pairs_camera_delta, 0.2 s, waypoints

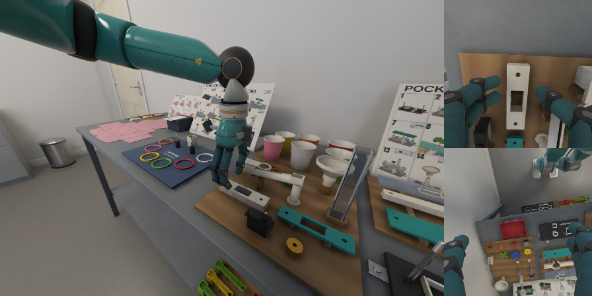R 358 -7 -230, 0 91 40, -70 -29 66, 126, tips 0 -75 146, 12 74 147, -12 74 147. L 25 69 371, 1 91 41, 62 -33 71, 45, tips 0 31 145, 12 -31 147, -12 -30 147. Base. Head 46 24. Camera 270, 0 -91 -41

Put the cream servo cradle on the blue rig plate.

R: position x=+0 y=+0 z=+1 rotation rx=+0.2 ry=+0.0 rz=+0.1 index index_x=+0 index_y=+0 index_z=+0 middle middle_x=+0 middle_y=+0 middle_z=+0 | L: position x=+0 y=+16 z=+7 rotation rx=+0.0 ry=+0.1 rz=+0.0 thumb thumb_x=+0 thumb_y=+0 thumb_z=+0 index index_x=+0 index_y=+0 index_z=+0 middle middle_x=+0 middle_y=+0 middle_z=+0 | base forward=+0 left=+0 turn_left=+0.0 | head pan=-0.3 tilt=+0.0
